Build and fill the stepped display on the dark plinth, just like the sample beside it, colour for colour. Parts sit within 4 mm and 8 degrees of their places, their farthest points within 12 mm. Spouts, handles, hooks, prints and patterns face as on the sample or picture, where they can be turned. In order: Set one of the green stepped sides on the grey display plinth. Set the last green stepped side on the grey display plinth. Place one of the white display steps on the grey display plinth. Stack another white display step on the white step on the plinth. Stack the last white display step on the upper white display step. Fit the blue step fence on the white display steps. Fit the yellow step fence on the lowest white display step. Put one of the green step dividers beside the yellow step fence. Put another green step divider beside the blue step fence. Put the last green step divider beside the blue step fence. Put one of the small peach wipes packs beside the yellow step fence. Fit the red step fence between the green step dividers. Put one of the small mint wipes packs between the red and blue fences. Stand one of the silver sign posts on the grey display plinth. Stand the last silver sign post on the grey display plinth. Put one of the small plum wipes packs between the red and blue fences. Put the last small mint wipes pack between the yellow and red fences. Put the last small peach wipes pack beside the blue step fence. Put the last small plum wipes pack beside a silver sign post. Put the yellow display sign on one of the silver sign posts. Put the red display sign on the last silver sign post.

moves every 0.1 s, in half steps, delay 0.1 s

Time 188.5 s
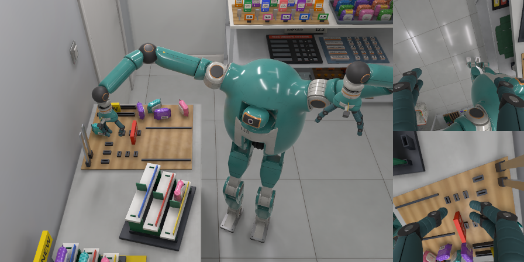C547 R399841570511599496407511535039t500472645i512528646m488527646e442769627 L625756498499600499407500538126t500575645i512426647m488426647e682734531

R447520575497578495500
R447522575495578495500
R447528575495578497500
R447532575495578497500
R449538573493578497500
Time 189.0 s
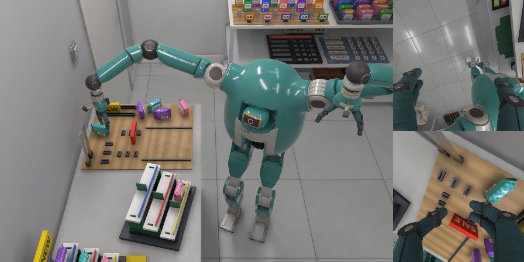C547 R384847591508598484457518589039t500472645i512528646m488527646e443768632 L625756498499600499407500538126t500575645i512426647m488426647e682734531

R450540571494576499500
R456542561494566501500
R467542546494550501500
R480536529496532501500
R489526515500514502500e496508491
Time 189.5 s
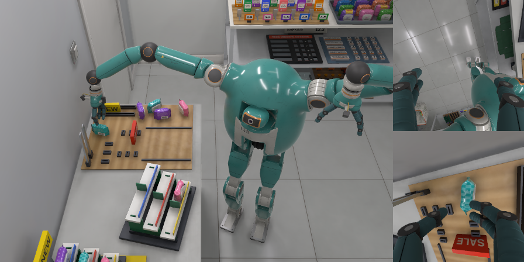C547 R372858609496597477520524595039t500472645i512528646m488527646e442773633 L625756498499600499407500538126t500575645i512426647m488426647e682734531

R497518503500504502500
hold
hold
hold
R502508500500498500500
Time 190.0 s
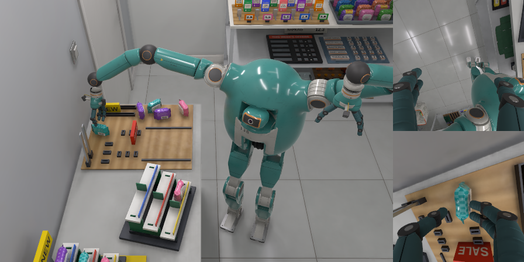C547 R370862610493597477526524593039t500472645i512528646m488527646e442774631 L625756498499600499407500538126t500575645i512426647m488426647e681734531

R502520500500494500500
R502536500500494500500
R502544498500496500500
R502538500
R500526500t500504500i500496500m500496500
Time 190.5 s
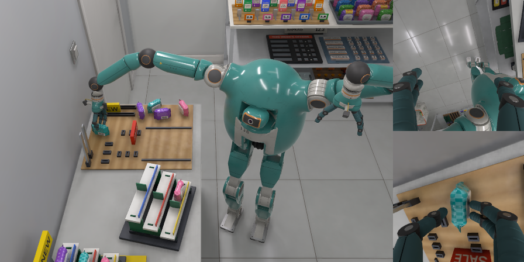C547 R371870610494597476523524594039t500472645i512528646m488527646e441779630 L625756498499600499407500538126t500575645i512426647m488426647e681734531

R500512500500500500500t500511500i500488500m500488500
Rt500511500
R500502500t500501500i500499500m500499500
R500500500t500503499i500497499m500497499
R500490500t500504499i500497499m500497499
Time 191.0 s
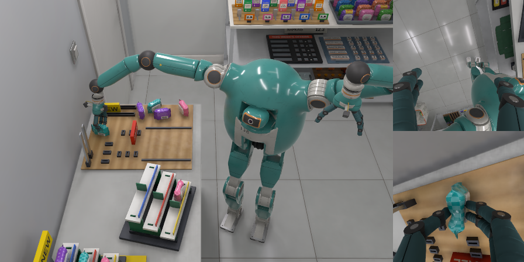C547 R371873610494597476523524594025t500478646i512521647m488520647e440782630 L625756498499600499407500538126t500575645i512426647m488426647e681734531

R502478500500498500500
R505462495500492500500
R511448487500482500500
R524446472500464500500
R536450457500446500500
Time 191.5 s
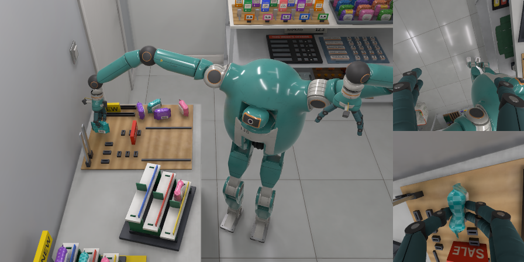C547 R373864608497597476513524596020t500481645i512519646m488518646e441776631 L625756498499600499407500538126t500575645i512426647m488426647e681734531

R543456445502432500500
R548460440502424500500
R552464437500420500500
R553466437500420500500
R553468435500420500500
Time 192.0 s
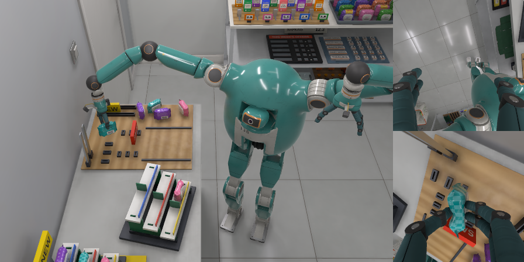C547 R386853592512597480448523582020t500482645i512518646m488518646e443770632 L625756498499600499407500538126t500575645i512426647m488426647e681734531

R553470435500420500500
R553470435500420500500
R551470435500422500500
R553472435500422500500
R555472436500420500500
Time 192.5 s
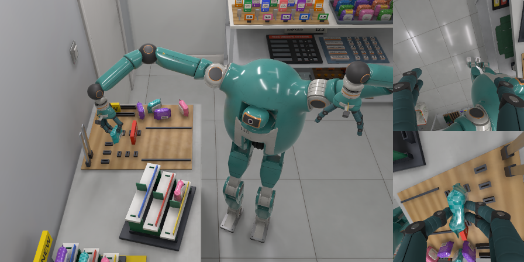C547 R400844575522597495405523523020t500482645i512518646m488518646e442771628 L625756498499600499407500538126t500575645i512426647m488426647e681734531

R553470435500420500500
R553470435500420500500
R555472434498420500500
R555470436498420500500
R555470436500420502500e496500448
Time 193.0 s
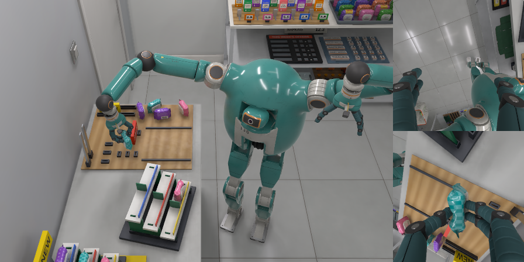C547 R415836557519598511416522450020t500482645i512518646m488518646e439773617 L625756498499600499407500538126t500575645i512426647m488426647e681734531

R555472436500420500500
R555472436500422500500
R553470437500422500500
R553470437500420500500
R555472436498420500500
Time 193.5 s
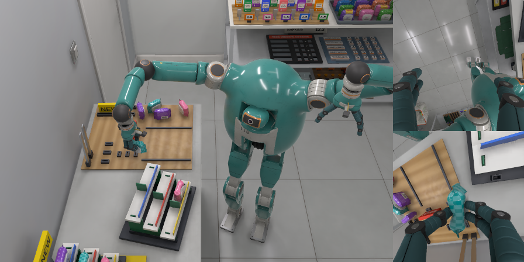C547 R430828539506598521475522406020t500482645i512518646m488518646e439775602 L625756498499600499407500538126t500575645i512426647m488426647e681734530

R556478438498420500500
R556484438500420500500e514494442
R555490436500420500500e516484443
R555494436500420498500e517488447
R554500439500420498500e517498449
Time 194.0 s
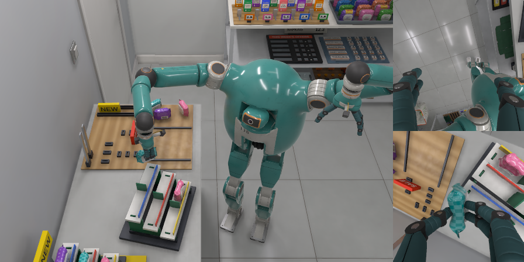C547 R445824522490598519548521415020t500482645i512518646m488518646e442773586 L625756498499600499407500538126t500575645i512426647m488426647e681734530

R552498439498422500500e518500453
R551504444498424500500e519504457
R548510448500430500500e518508461
R536522459500446498500e512512471
R523540472500464498500e506518480
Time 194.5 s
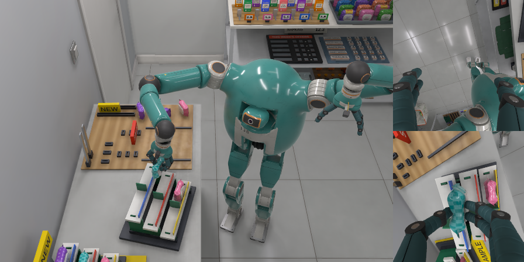C547 R459825506481598507592521466020t500482645i512518646m488518646e447774573 L625755498499600499407500538126t500575645i512426647m488426647e682734531

R511550485498482500500
R503550495
R500544502500500500500
R500526500
R500510500
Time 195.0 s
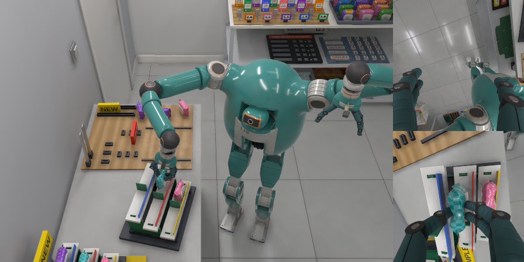C547 R461837503480598505595521477020t500482645i512518646m488518646e447779571 L625756498499600499407500538126t500575645i512426647m488426647e681734530

R500502500
hold
hold
R502504500
R504510499500498498500
R504516499
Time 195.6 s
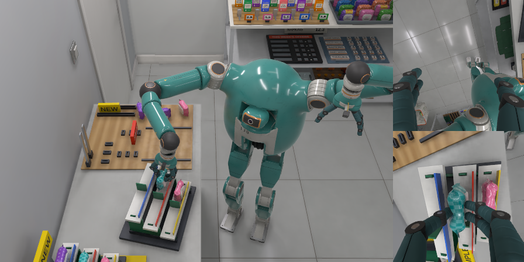C547 R461838503480598505595520477020t500482645i512518646m488518646e447780570 L625756498499600499407500538126t500575645i512426647m488426647e681734530

R500520502
R500524502
R500524500
R500520498
R500514500
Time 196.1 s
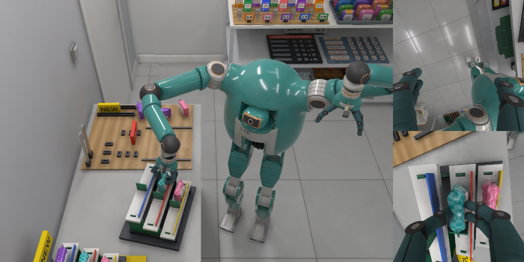C547 R461844503481598504596520478020t500482645i512518646m488518646e447783571 L625756498499600499407500538126t500575645i512426647m488426647e681734530

hold
hold
Ri500498500
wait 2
Rt500499500i500501500m500500499
R500500500t500496500i500504500m500504500
Rt500493500i500507500m500506500
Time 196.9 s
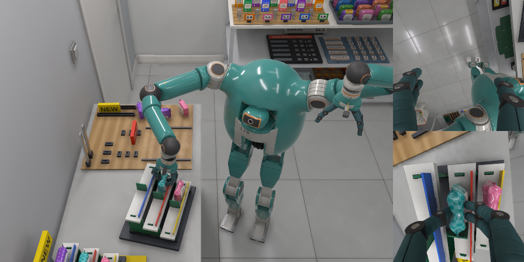C547 R462846503481598504596520478019t500481645i512518647m488518646e447784571 L625756498499600499407500538126t500575645i512426647m488426647e681734530

hold
Rm500504500
hold
R500490500
R500476500
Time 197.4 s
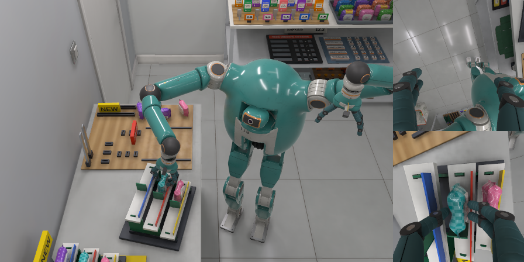C547 R461846503481598504596520478033t500475645i512524647m488524646e447784571 L625756498499600499407500538126t500575645i512426647m488426647e681734530

R498458500500502500500
R493446506502506500500
R477444515505520495500
R457452528508538492500t500503500i500496500m500497500
R434466543511558487500t500504500i500495500m500496500e489480525
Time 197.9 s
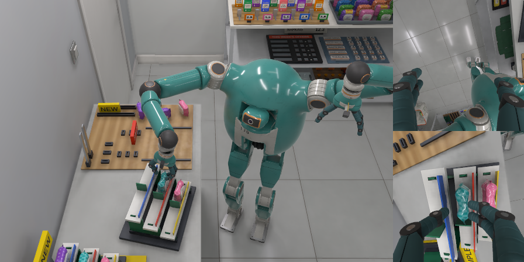C547 R459835505483598507594519472033t500475645i512525647m488525646e447779572 L625756498499600499407500538126t500575645i512426647m488426647e681734530

R416476556515572482500t500504500m500496500
R407482562514578479500t500501500i500499500m500499500
R405484562511582477500t500502500i500498500m500498500
R404486565507582478500t500501500m500499500
R404486567505582476500t500502500i500497500
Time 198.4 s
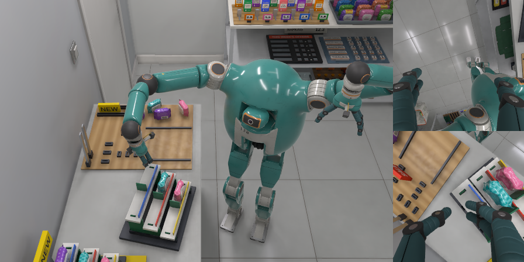C547 R437827520511597522558512420025t500479645i512520647m488521646e443777580 L625756498499600499407500538126t500575645i512426647m488426647e681734530

R403484569501582475500t500500501i500499500m500499500
R403484569497582476500t500502500i500498500m500498500
R405484568493584477500t500500501i500501500m500499500
R407486568489584478500t500499500
R409486570485580481500t500499500
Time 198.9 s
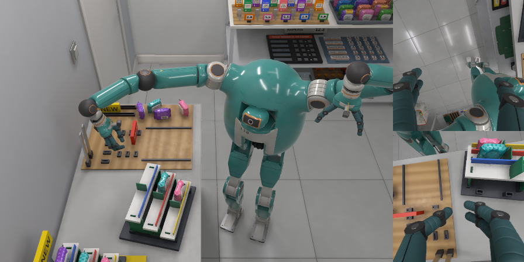C547 R411823538543590498484505401021t500480646i512518647m488519646e440779590 L625756498499600499407500538126t500575645i512426647m488426647e681734530

R411488567484578483500
R416488564482576485500e499502504
R423490560481572490500e491506543
R423492560482568494500e487508597
R425494558483566496500e491506625
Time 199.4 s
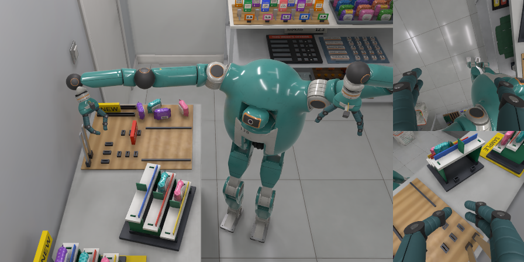C547 R388819555538579452422499438023t500480646i512519647m488519646e439780597 L625756498499600499407500538126t500575645i512426647m488426647e682734531

R434498552483560496500e502498620
R440494544482556500500
R456498530486544501500
R472500521490528500500
R479510515494520499500
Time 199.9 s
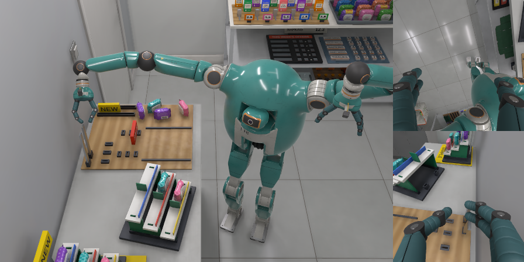C547 R370818568506569428401495488023t500480646i512519647m488519646e440778626 L625756498499600499407500538126t500575645i512426647m488426647e681735530

R479512515494518501500
R483510514494516501500
R486514511496514501500
R492512508498508500500
R497508503498504500500
